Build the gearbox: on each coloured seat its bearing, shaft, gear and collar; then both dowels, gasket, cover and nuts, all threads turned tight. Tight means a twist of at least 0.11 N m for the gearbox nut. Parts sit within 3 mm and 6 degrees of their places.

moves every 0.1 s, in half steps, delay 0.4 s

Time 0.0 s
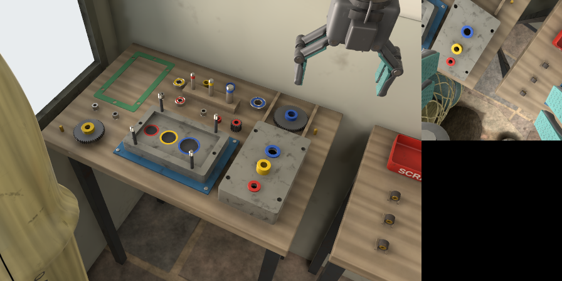C550 R550603369500600501598500482112e464508294

hold
R500494500
R500480500e500482500
R499464498e500464500
R497452499e499454498
R498450501e499456498
R500452500e500458500
R500456500e500458500
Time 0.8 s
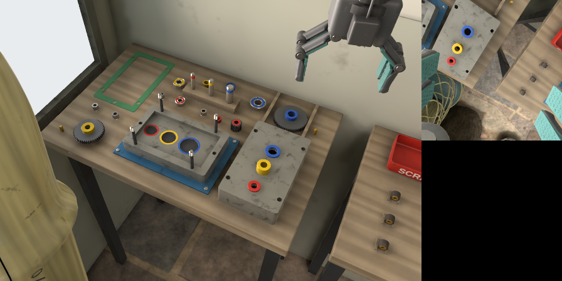C550 R550600369500600501598500482112e464507294

R500464500e501458502
R500480500e501468504
hold
hold
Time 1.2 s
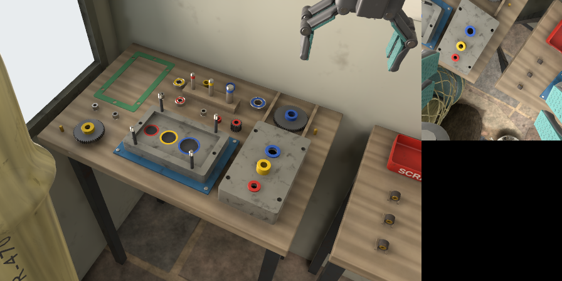C550 R550590369500600501598500482112e463497294

hold
hold
hold
R498500501
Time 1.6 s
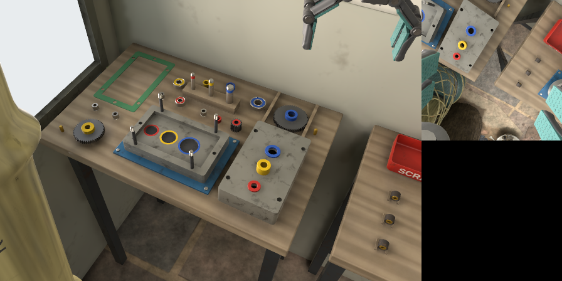C550 R550586369500600501598500482112e464491294

R496506501498500501500
R492514501496502501500e511498502
R489524504494502500500e519496500
R484534503490502501500e526498502
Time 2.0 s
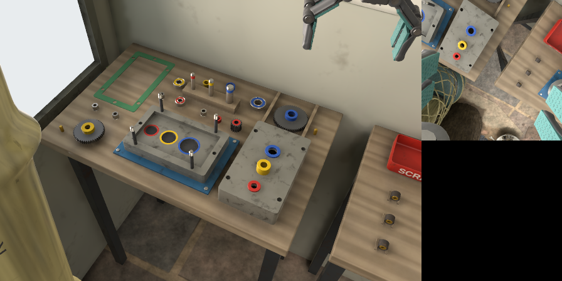C550 R550586369500600501598500482112e464491294

R479542505488502502500e532500506
R473548507487504500500e538498506
R467554509485504501500e544498506
R461558509485502501500e549500507
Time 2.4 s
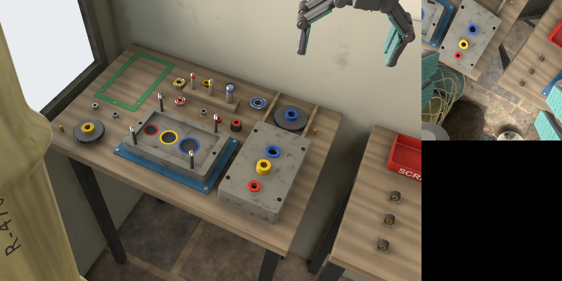C550 R548590370500600497598500481112e466491294

R457560510485502499500e555502507
R451558512486502496500e561502505
R446556514488500496500e565504505
R440554516492498494500e569504504
